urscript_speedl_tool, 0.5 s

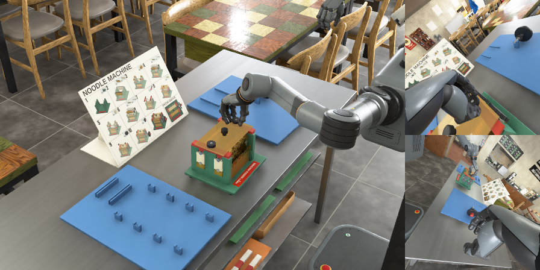R 535 892 2004, 1 100 1, -82 1 -57, 31, tips 17 23 123, 26 70 125, 6 70 125, -15 70 121. L 117 1007 1474, 2 100 1, 61 -1 -79, 21, tips 17 -28 123, 25 -65 125, 6 -65 124, -14 -60 121. Base. Camera 1172, 0 59 81, 100 0 0

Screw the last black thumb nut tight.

speedl(in_tool([0.000, 0.000, 0.000, 0.00, 0.00, 0.00]), a=5) # right
rq_move(174) # right
set_thumb([0.000, 0.000, 0.000]) # right
set_index([0.000, 0.000, 0.000]) # right
set_middle([0.000, 0.000, 0.000]) # right
set_ring([0.000, 0.000, 0.000]) # right
speedl(in_tool([-0.002, 0.000, 0.000, -0.01, -0.01, 1.67]), a=5) # left
rq_move(239) # left
set_thumb([-0.002, 0.011, 0.003]) # left
set_index([0.001, -0.006, 0.001]) # left
set_middle([0.000, -0.004, 0.002]) # left
set_ring([0.000, 0.000, 0.000]) # left
set_base([0.000, 0.000, 0.000])
